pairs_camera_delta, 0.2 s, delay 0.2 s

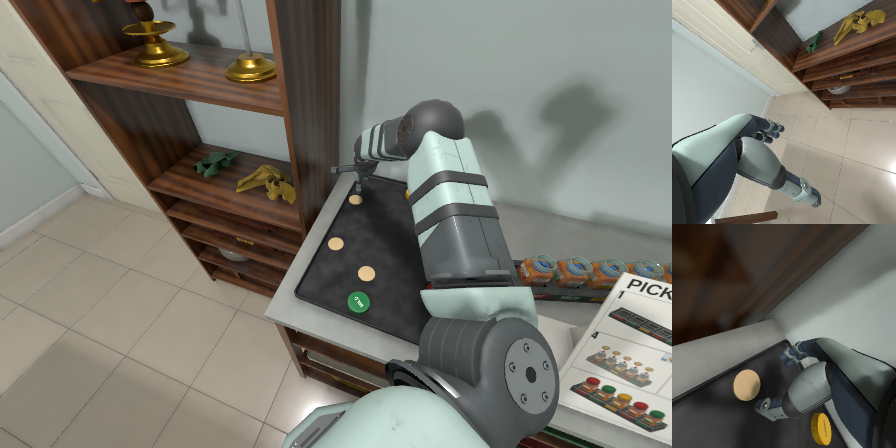R 75 -131 856, 0 66 75, 9 -75 66, 60, tips 13 3 104, 20 76 105, 5 75 105, -8 34 55. L -382 185 261, 0 66 75, 62 59 -51, 81, tips 13 10 103, 18 -89 104, 3 -89 105, -11 -90 102. Base. Head -39 49. Camera 639, 0 -66 -75

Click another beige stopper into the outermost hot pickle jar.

R: position x=-8 y=+10 z=+6 rotation rx=+0.0 ry=-0.1 rz=+0.1 grip=+1 thumb thumb_x=+0 thumb_y=+0 thumb_z=+0 index index_x=+0 index_y=+0 index_z=+0 middle middle_x=+0 middle_y=+0 middle_z=+0 ring ring_x=+0 ring_y=+0 ring_z=+0 | L: position x=+0 y=+0 z=+0 | base forward=+0 left=+0 turn_left=+0.0 | head pan=+0.1 tilt=+0.0
